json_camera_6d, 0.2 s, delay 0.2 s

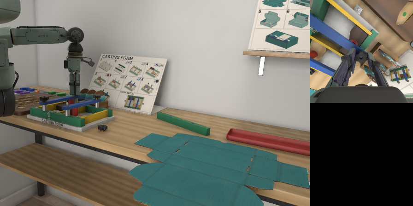R -364 -59 1172, -6 97 22, -15 -22 96, 31. Base. Camera 1173, 6 -97 -22
{"arm": {"position": [-0.364, -0.059, 1.172], "rotation": [-0.987, -0.023, -0.162, -0.152, -0.225, 0.962], "gripper": 0.031}, "base": [0.000, 0.000, 0.000]}

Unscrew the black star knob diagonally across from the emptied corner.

{"arm": {"position": [-0.364, -0.062, 1.171], "rotation": [-0.996, -0.041, -0.082, -0.071, -0.223, 0.972], "gripper": 0.042}, "base": [0.000, 0.000, 0.000]}
